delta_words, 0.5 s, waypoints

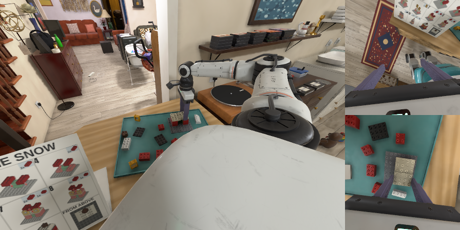R 65 466 560, 0 100 0, -21 0 98, 63. L -301 151 -210, 0 100 0, 50 0 87, 128. Base. Head -60 40. Camera 534, 0 65 76, 100 0 0

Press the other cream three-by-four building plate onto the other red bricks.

R right 1 down 16 tipaway 0 close 11 L near 1 B499500500 E500500
